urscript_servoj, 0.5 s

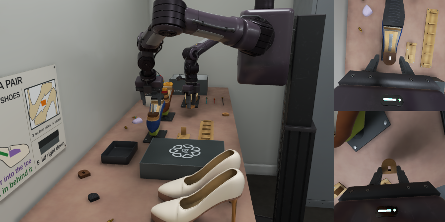R joints 99 59 -122 112 -65 -5 -22, 411 -275 74, 0 1 -100, -30 -95 -1, 40. L joints 109 43 -118 106 -50 15 -103, 493 95 184, 7 -37 -93, -98 -18 0, 58. Torso joints 763. Base. Camera 30 1198 507, 32 -90 -29, -94 -33 -2
servoj([1.7233, 1.0311, -2.1291, 1.9570, -1.1350, -0.0861, -0.3774]) # right
rq_move(162) # right
servoj([1.9007, 0.7463, -2.0513, 1.8545, -0.8801, 0.2641, -1.8035]) # left
rq_move(122) # left
set_torso([0.763])
set_base([0.000, 0.000, 0.0000])

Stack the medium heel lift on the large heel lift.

servoj([1.8555, 0.7614, -2.0339, 2.0513, -1.2420, 0.0612, -0.6298]) # right
rq_move(181) # right
servoj([1.9154, 0.9634, -2.1163, 1.7587, -0.9098, 0.2783, -1.8906]) # left
set_base([0.000, 0.000, 0.0002])
